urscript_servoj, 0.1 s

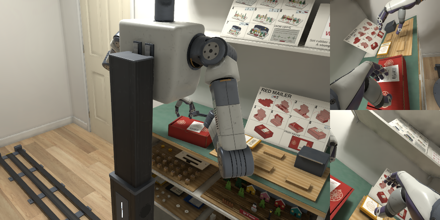R joints -24 30 -34 127 118 36 -106, 401 -120 1051, 66 10 -74, 73 12 67, 75, tips 15 2 124, 21 92 125, 4 92 125, -13 93 122, -27 90 109. L joints 35 56 -75 124 36 -43 23, 372 114 1000, -3 -5 -100, -63 77 -2, 50, tips 10 -12 122, 25 -79 128, 3 -75 126, -13 -77 122, -28 -79 110. Torso joints 924. Base. Camera -679 -656 1590, 69 60 -40, 67 -74 4
servoj([-0.4152, 0.5249, -0.5950, 2.2178, 2.0592, 0.6315, -1.8469]) # right
rq_move(56) # right
set_thumb([0.015, 0.002, 0.124]) # right
set_index([0.021, 0.092, 0.125]) # right
set_middle([0.004, 0.092, 0.125]) # right
set_ring([-0.013, 0.093, 0.122]) # right
set_little([-0.027, 0.090, 0.109]) # right
servoj([0.6029, 0.9842, -1.3068, 2.1663, 0.6328, -0.7528, 0.4096]) # left
rq_move(123) # left
set_thumb([0.010, -0.012, 0.122]) # left
set_index([0.025, -0.079, 0.128]) # left
set_middle([0.003, -0.075, 0.126]) # left
set_ring([-0.013, -0.077, 0.122]) # left
set_little([-0.028, -0.079, 0.110]) # left
set_torso([0.924])
set_base([0.000, 0.000, 0.0000])

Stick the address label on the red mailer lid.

servoj([-0.4155, 0.5260, -0.5939, 2.2176, 2.0599, 0.6316, -1.8458]) # right
rq_move(55) # right
set_little([-0.028, 0.094, 0.107]) # right
servoj([0.5369, 1.1006, -1.2342, 2.2184, 0.6115, -0.7090, 0.5508]) # left
rq_move(109) # left
set_thumb([0.012, -0.011, 0.123]) # left
set_index([0.024, -0.082, 0.126]) # left
set_middle([0.004, -0.081, 0.125]) # left
set_ring([-0.012, -0.080, 0.122]) # left
set_little([-0.028, -0.083, 0.109]) # left
